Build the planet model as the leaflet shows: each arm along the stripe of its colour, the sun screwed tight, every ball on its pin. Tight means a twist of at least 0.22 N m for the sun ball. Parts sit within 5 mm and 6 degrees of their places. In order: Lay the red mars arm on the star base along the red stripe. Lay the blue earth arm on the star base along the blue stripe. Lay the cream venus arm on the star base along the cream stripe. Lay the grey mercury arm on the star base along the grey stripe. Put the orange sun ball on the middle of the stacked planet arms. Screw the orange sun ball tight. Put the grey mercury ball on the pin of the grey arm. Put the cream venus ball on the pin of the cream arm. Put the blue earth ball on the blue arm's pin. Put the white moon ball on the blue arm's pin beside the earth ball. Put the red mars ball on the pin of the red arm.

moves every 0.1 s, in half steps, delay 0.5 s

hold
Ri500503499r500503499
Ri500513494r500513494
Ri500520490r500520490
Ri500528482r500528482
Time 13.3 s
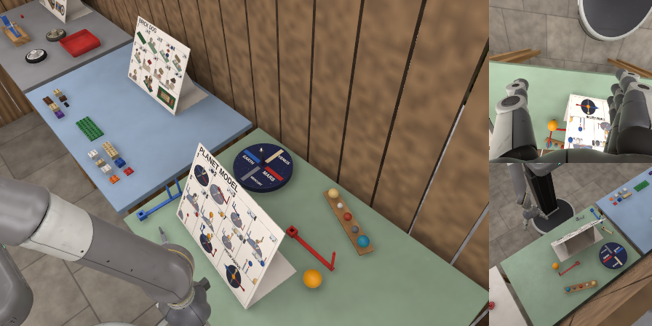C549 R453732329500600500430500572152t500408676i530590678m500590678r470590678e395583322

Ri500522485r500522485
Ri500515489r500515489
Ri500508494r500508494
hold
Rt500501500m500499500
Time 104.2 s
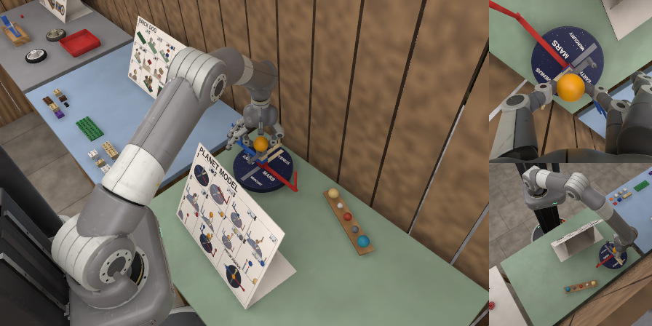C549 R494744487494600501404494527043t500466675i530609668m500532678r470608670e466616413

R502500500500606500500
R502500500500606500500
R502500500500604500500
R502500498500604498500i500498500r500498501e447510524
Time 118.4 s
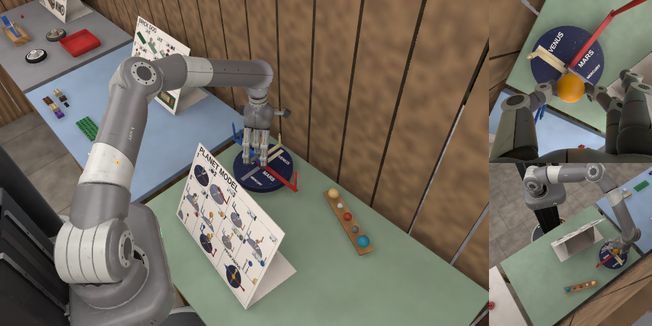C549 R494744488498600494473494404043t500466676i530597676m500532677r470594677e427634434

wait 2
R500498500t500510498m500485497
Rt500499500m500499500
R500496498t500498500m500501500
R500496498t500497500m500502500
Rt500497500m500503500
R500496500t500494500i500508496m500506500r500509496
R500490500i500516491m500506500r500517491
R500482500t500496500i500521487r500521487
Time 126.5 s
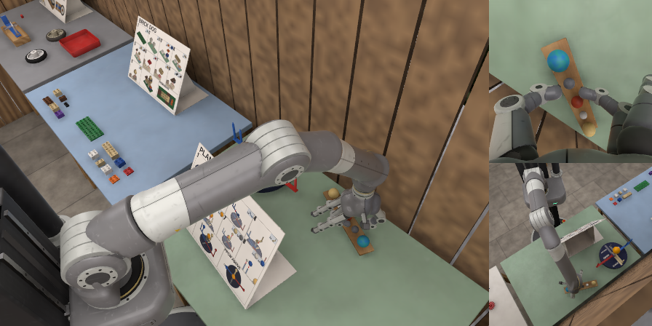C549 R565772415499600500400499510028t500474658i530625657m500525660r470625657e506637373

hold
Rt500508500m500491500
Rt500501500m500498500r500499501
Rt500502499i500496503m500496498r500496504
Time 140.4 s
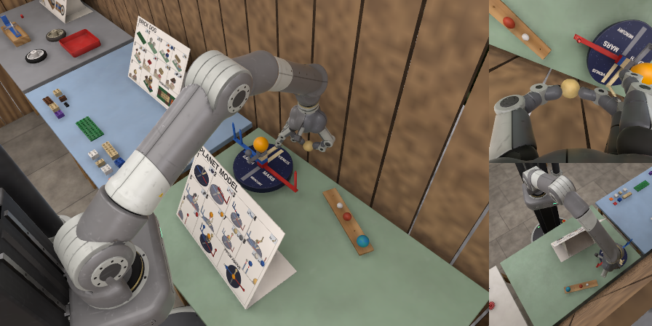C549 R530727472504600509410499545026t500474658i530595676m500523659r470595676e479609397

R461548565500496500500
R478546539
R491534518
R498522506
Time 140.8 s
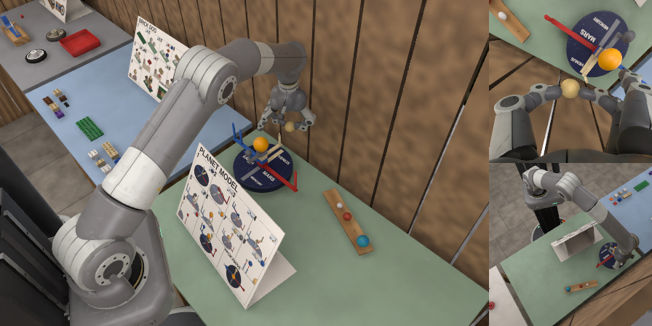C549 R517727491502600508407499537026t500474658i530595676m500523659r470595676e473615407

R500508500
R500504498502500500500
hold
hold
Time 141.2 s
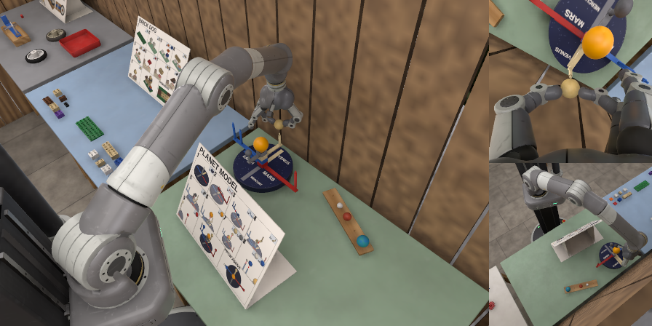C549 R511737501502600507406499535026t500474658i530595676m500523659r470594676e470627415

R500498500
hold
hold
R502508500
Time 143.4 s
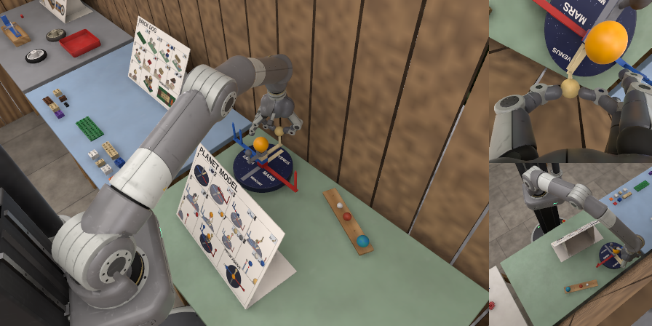C549 R511745502502600508406499535026t500474658i530595676m500523659r470594676e472631416

R500500500500496500500t500499500m500501500
Rt500497500m500502500
Rt500496500m500504500
Rt500495500m500505500
Ri500510495r500510495
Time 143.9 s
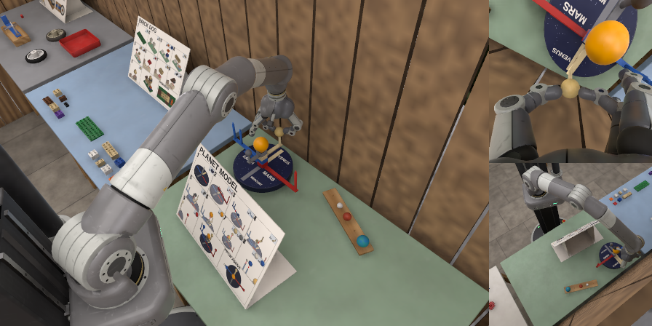C549 R511745502502600508406499535026t500474658i530595676m500523659r470594676e472632416

Ri500517491r500520489
R500496498t500498500i500522486m500502500r500518490
R500486498i500519487r500516490
R500472498i500511491r500512491
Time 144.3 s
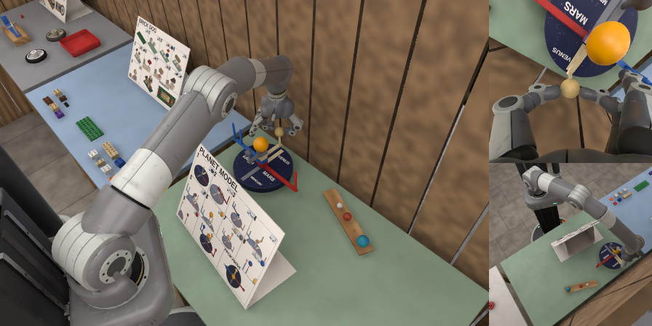C549 R511745502502600508406499534033t500470658i530595676m500527660r470594676e472632416

R502458488i500508493r500510492e492464492
R509448474
R520452443i500504497r500504497
R533464411498498500500
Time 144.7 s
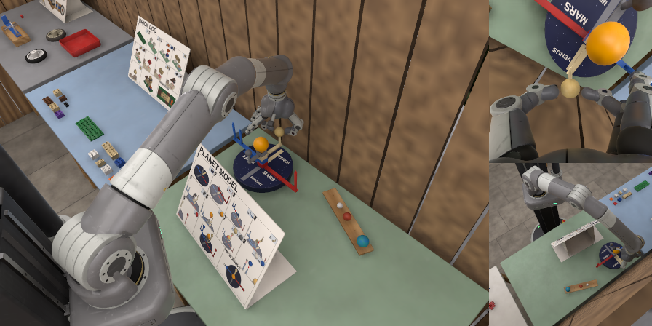C549 R511745501502600508406499534038t500468658i530613666m500529660r470612667e472631416

R540474395
R540480391496498502500
R538490391
R540500393496498502500
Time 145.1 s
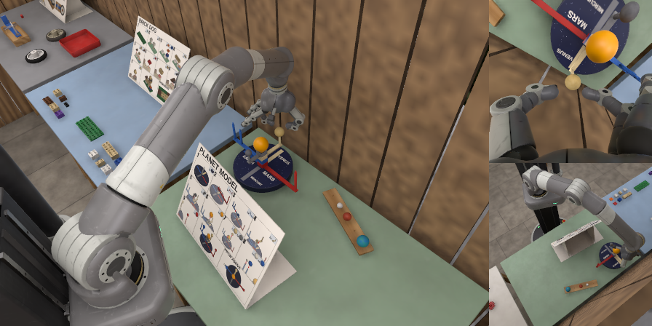C549 R513734495502600509406499534039t500467658i530624657m500530660r470624658e472620411

R542512394
R544522396496498502500
R548530398
R552536404496498502500
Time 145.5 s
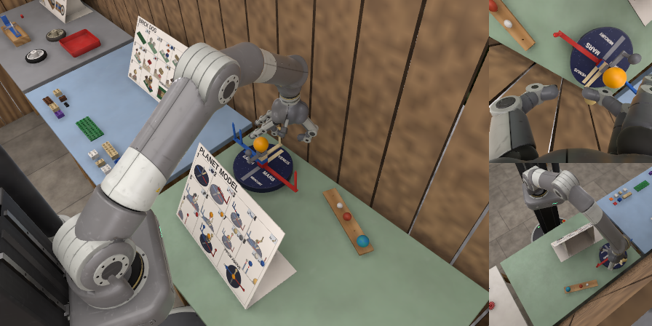C549 R522730472502600507405500532039t500467658i530625657m500530660r470625657e477606397

R556538408
R561540412496498502500
R565542414e537530469
R569544417
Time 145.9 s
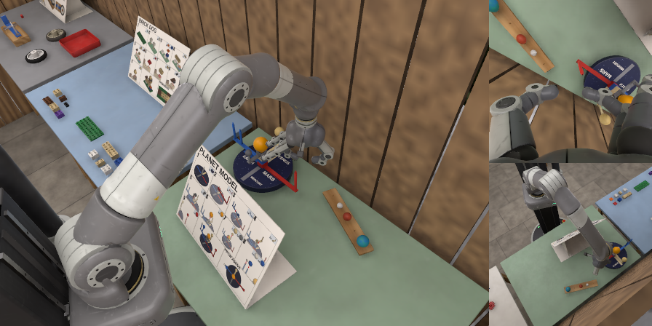C549 R532734448501600506405499530039t500467658i530625657m500530660r470625657e483603385

R571542421498498500500
R573544423496498500500
R571544425
R565544430498498500500
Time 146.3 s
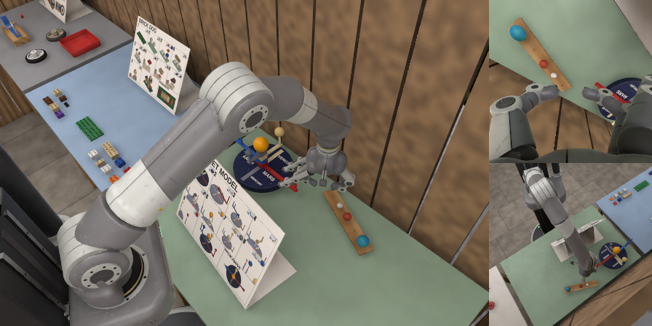C549 R545743429500600503404499529039t500467658i530625657m500530660r470625657e492608377

R548542448
R529540467
R515532487
R504520496
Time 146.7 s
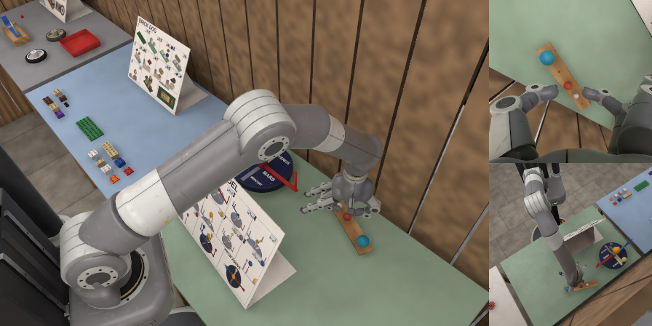C549 R561753411499600501404499528039t500467658i530625657m500530660r470625657e501618369

R500510500
hold
hold
hold
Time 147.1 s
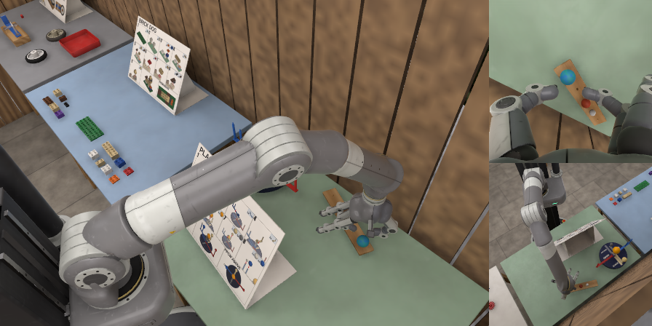C549 R569762403499600501404498527039t500467658i530625657m500530660r470625657e506627365

hold
hold
hold
R500512500
R502524500
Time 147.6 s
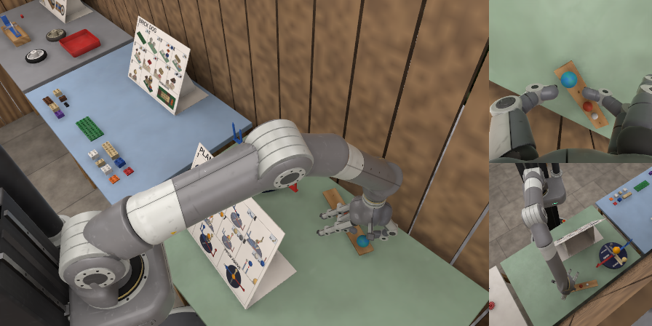C549 R569763403499600501404499527039t500467658i530625657m500530660r470625657e506628366

R502534500
R502536500
R500532500
R502520500
hold
R498502500
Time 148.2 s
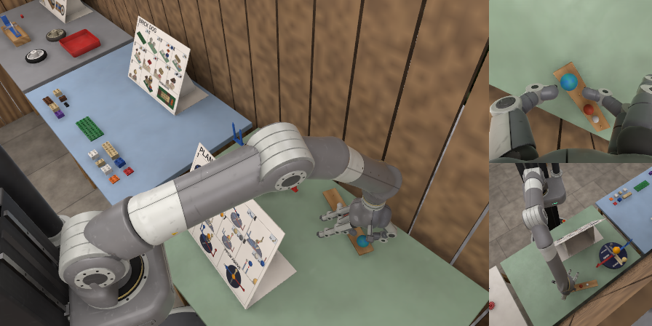C549 R569767403499600501404499527039t500467658i530625657m500530660r470625657e507631366

hold
R500500500
Rt500505500m500496500
Rt500511500m500489500
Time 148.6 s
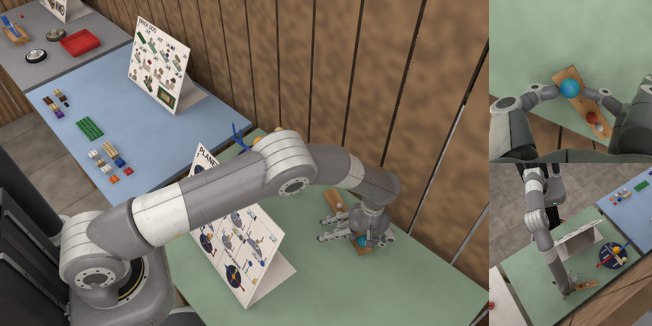C549 R569773403499600501404499527039t500467658i530625657m500530660r470625657e508635367

Rt500502500i500499501m500498500r500499501
Rt500501500i500500499m500498500r500500499
Rt500498499m500499499
Rt500501499i500499501m500495499r500498501
Rt500502499i500497503m500493498r500497503
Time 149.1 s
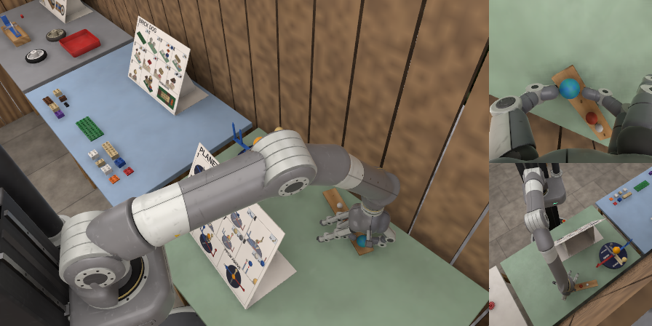C549 R569773403499600501404499527036t500469658i530625657m500528660r470625657e508635367

Rt500503499i500495504r500495504
hold
Rt500504499i500495504m500495499r500496503
Rt500505498i500494505m500494498r500495504
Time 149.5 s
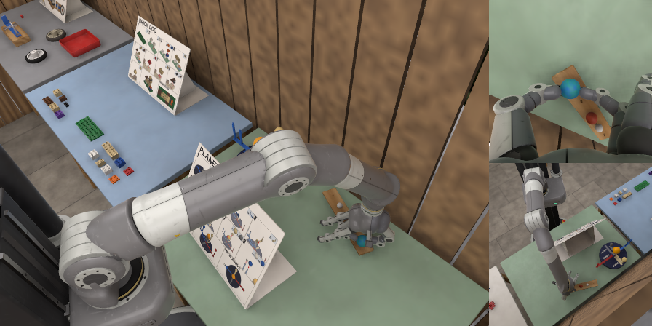C549 R569773403499600501404499527030t500472658i530621660m500525660r470621660e508635367

Ri500493505m500493497r500493505
Rt500505498i500495504m500492497
R500498500
R500492500i500500499r500497502
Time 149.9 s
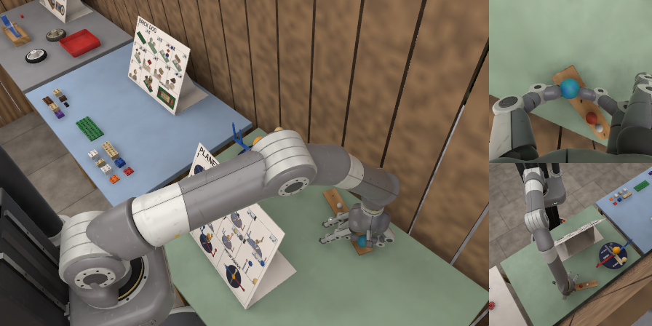C549 R569772403499600501404499527027t500472658i530616664m500523659r470615665e508635367

R500484500
R498476502i500498501r500497502
R492470506i500493504
R475460519i500492505r500499500
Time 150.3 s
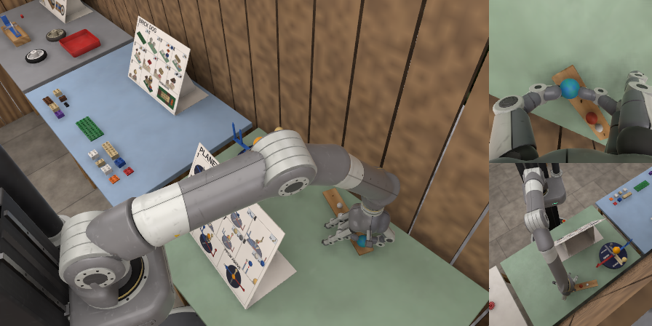C549 R569772403499600501404499527027t500472658i530609670m500523660r470609670e508635367

R455448536498498500500
R438442552498496500500
R428440559i500498501r500496502
R421440563500498502500i500499500r500494503
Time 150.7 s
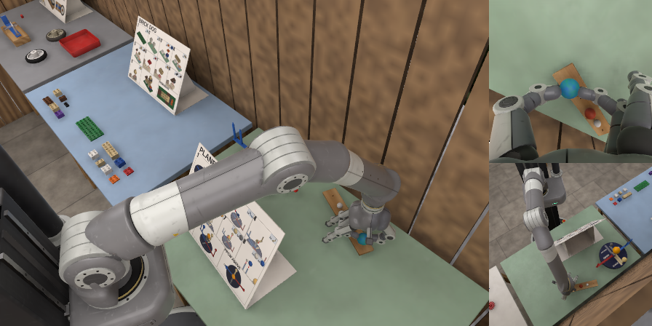C549 R568768404499600501404499527027t500472658i530606671m500522660r470606672e507631366

R421442565500496502500e453442534
R423444567500496502500i500499500r500495502e451448536
R425446571500496502500i500497501r500496502
R427448573
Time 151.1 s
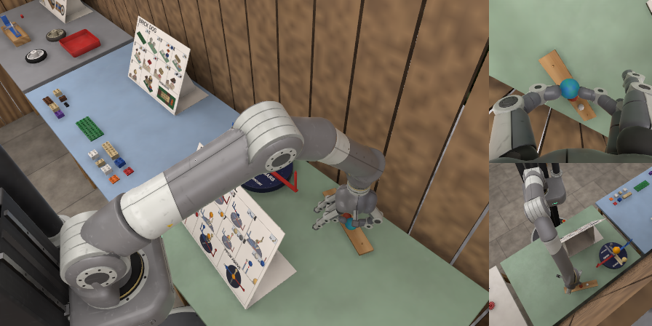C549 R556755414500600500403500526027t500472658i530600675m500522660r470605672e499617371

R429450575498496502500i500497501r500497501
R431452579
R431454581500496502500
R433458583500496500500
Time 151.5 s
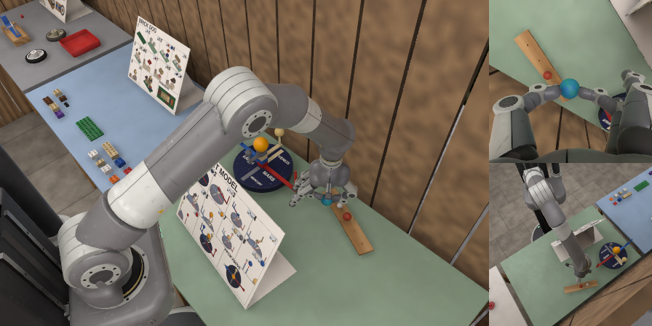C549 R539743429500600501403500523027t500472658i530598675m500522660r470598675e489605378

R435460586500496500500
R432464589500496502500
R430470589500496502500
R430480589500496500500
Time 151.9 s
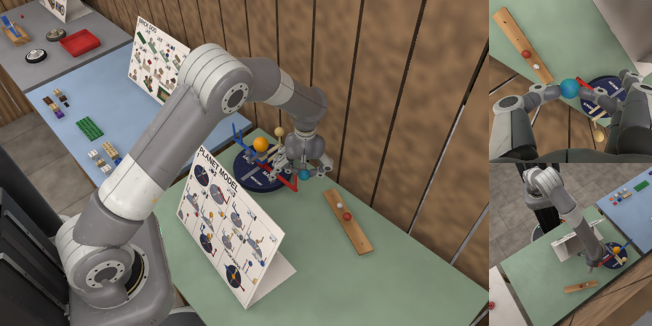C549 R523732446499600500402499520027t500472658i530595676m500522660r470595676e479599386

R432488589500496500500
R430498591500496500500
R430510591500496500500
R432522589502494500500
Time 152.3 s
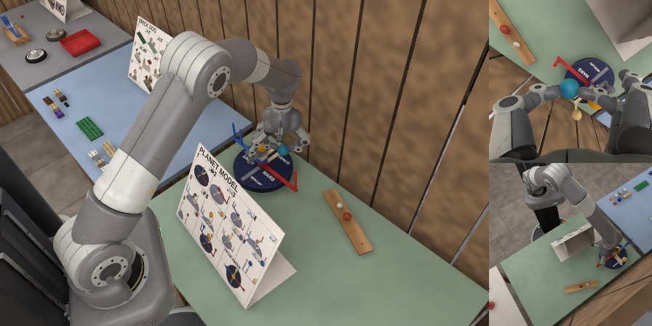C549 R508724466499600500402499517027t500472658i530595676m500522660r470595676e471598394

R434530590502494500500
R437534586
R439538580502496500500
R456540558
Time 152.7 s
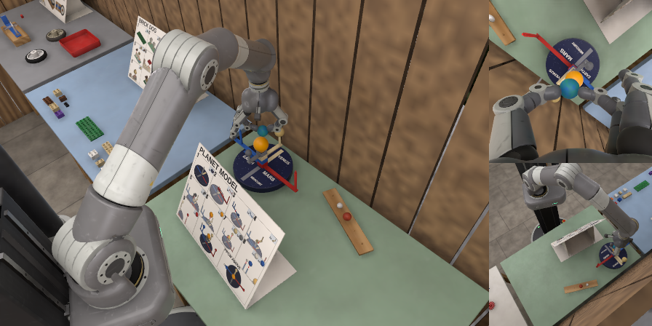C549 R493724486499600499401499514027t500472658i530595676m500522660r470595676e465605406

R475538535502498498500
R489528516
R498518504
R502510500
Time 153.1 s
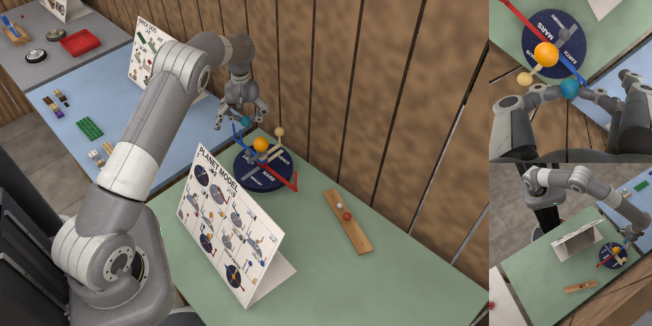C549 R478731505499600499401499511027t500472658i530595676m500522660r470595676e458619419

hold
hold
hold
R500498498
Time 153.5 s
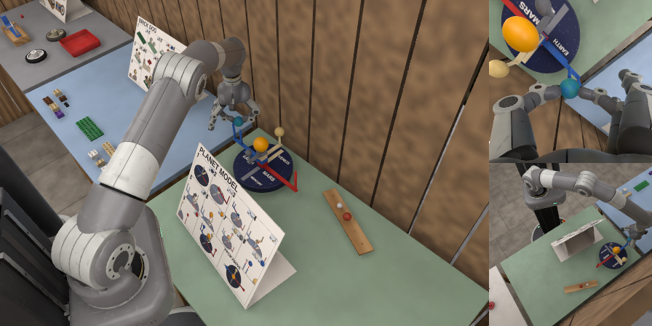C549 R475738510499600500401499510027t500472658i530595676m500522660r470595676e456626423

hold
hold
hold
R500508500
R500516500
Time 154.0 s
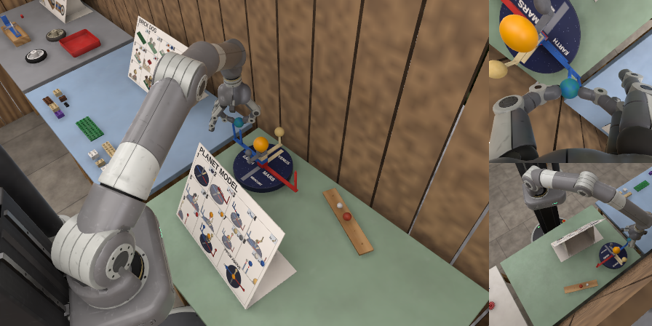C549 R475738510499600500401499510027t500472658i530595676m500522660r470595676e456626423

R500518500
R500514500
R498512498
R500510500
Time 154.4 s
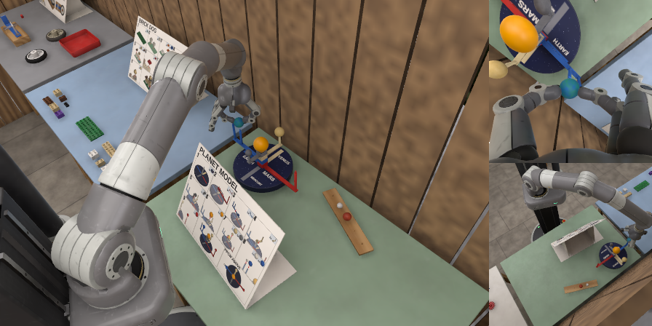C549 R475739510499600500401499510027t500472658i530595676m500522660r470595676e456626423

R500510500
R500508500
hold
hold
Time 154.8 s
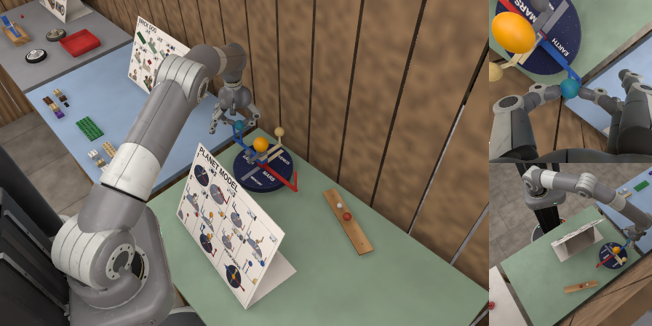C549 R475742510499600500401499510027t500472658i530595676m500522660r470595676e456628424

hold
hold
hold
hold
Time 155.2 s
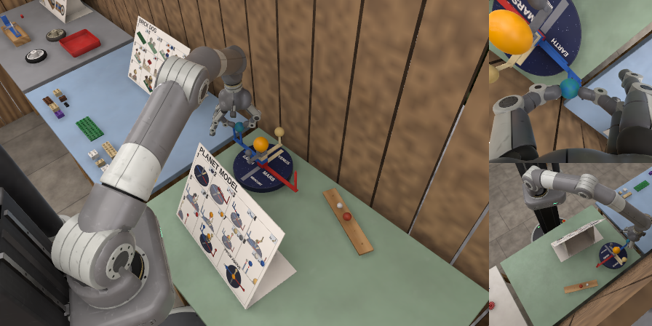C549 R475744510499600500401499510027t500472658i530595676m500522660r470595676e456629424

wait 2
R500504498
R500508498
R500506500
hold
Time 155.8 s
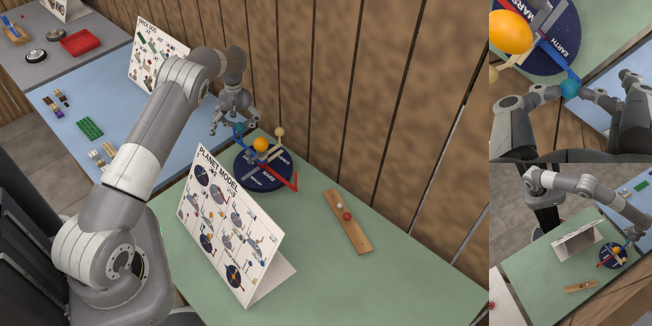C549 R475744510499600500401499510027t500472658i530595676m500522660r470595676e456629424

hold
hold
Rt500503499m500496498
Rt500500501m500499500
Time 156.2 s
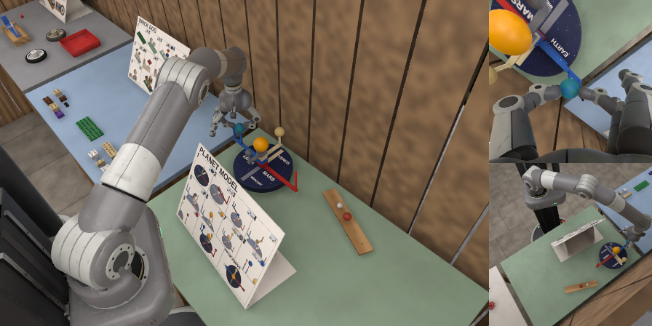C549 R475745510499600500401499510027t500472658i530595676m500522660r470595676e456630424

R500498498t500498500m500502500
R500496498t500497500m500503500
R500496500t500495500m500505500
R500496500t500495500i500509496m500507500r500509496
R500492500t500497500i500517491r500517491
R500482500i500517490r500517491
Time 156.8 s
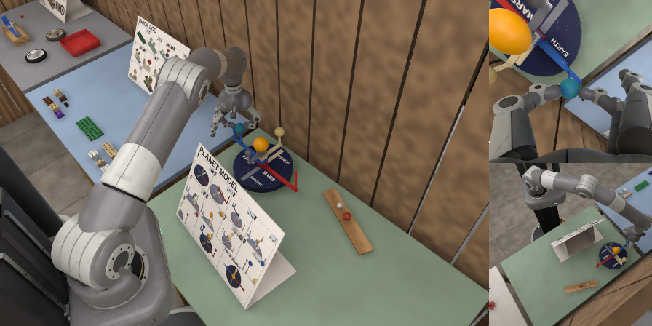C549 R475745510499600500401499510028t500472658i530595676m500523660r470595676e456630424

R500466500i500516489r500516489
R500456500i500515489r500514489
R500460498r500511491
R500472498i500507494r500508494e492484498
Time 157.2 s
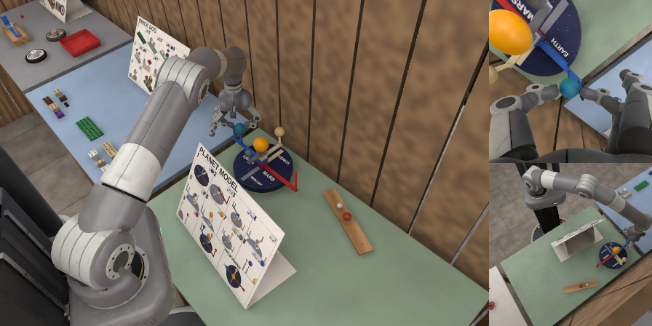C549 R475744510499600500401499510039t500467658i530602673m500529660r470602673e456629424

R500488500t500501500r500504497e492494502
R500496502i500502498
hold
Rr500501499
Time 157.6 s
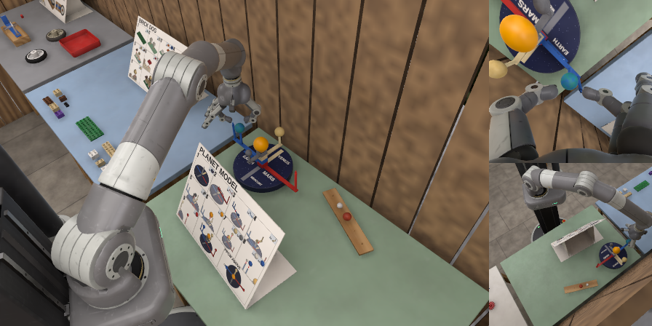C549 R475736510499600501401499510041t500467658i530622660m500531660r470620660e456624422

R500498498t500505500m500496500
R506494488m500495500
R515488477t500505500m500495500
R530482455500498500500t500504500m500495500
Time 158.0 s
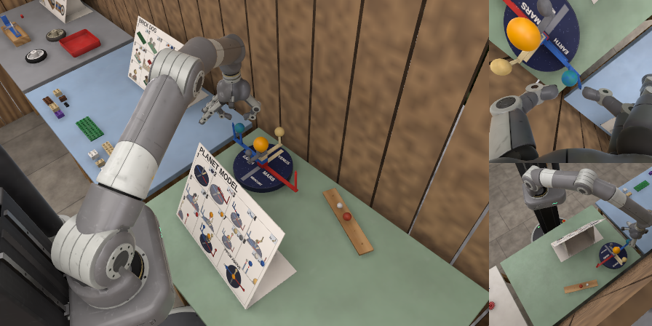C549 R475734510499600500401499510040t500467658i530625657m500531660r470622659e455623423

R545480434m500496500
R559482418500498502500t500503500
R568490411t500498499m500499500
R572498407498496500500t500501499i500498502m500496499r500501499
R570504409t500502499i500500501m500499500r500502498
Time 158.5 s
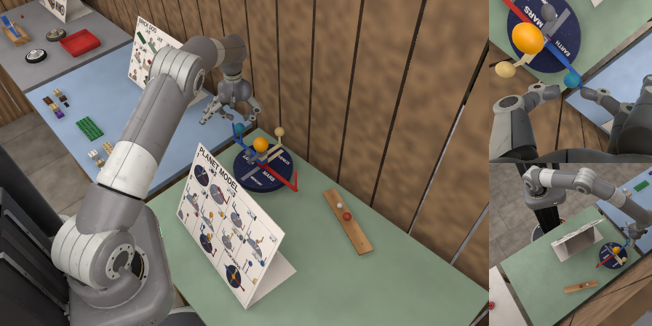C549 R477733507499600500400499510031t500472658i530625657m500526660r470623659e457618419

R570510411t500502499i500499501m500498499
R574516411500498502500t500502500i500500499m500501500
R573520413r500504497
R573524413498498500500i500504497m500501501
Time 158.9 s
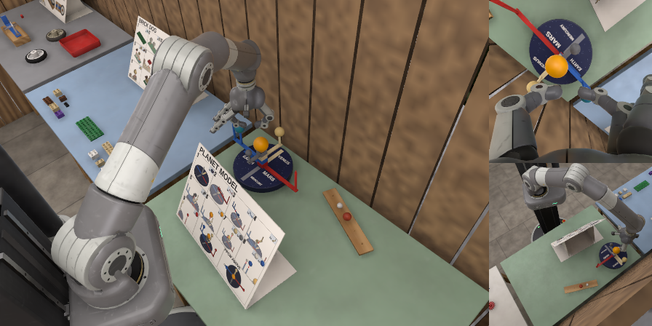C549 R488730491499600501400499508026t500474658i530625657m500523660r470623659e464609410

R571526415i500505496r500502498
R573528415500498500500
R575530417500496500500i500501499e535510463
R577532417
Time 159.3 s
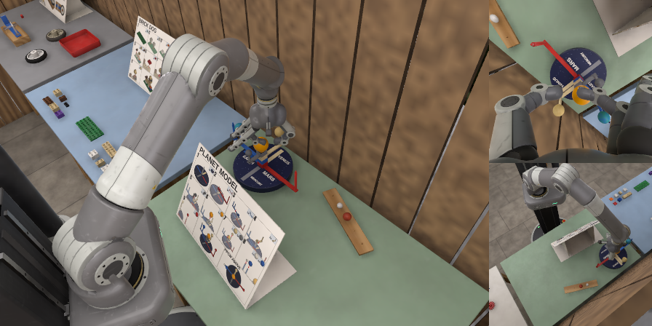C549 R506732468499600501400499506023t500475657i530621660m500521659r470622660e475603396

R577534425500498500500
R581538429
R584548441500498498500
R585556463500498498500
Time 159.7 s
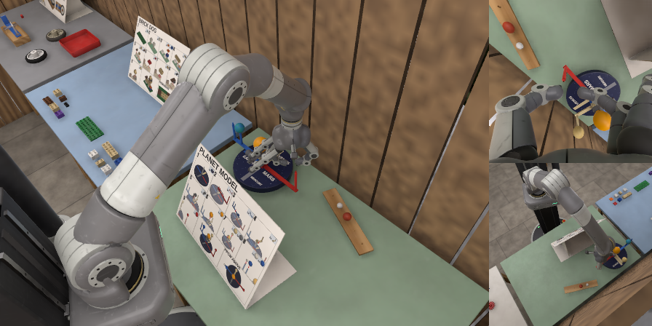C549 R522738449499600500400499504023t500475658i530625657m500522660r470625657e483604387

R572562507
R556566542
R534560547
R519550531
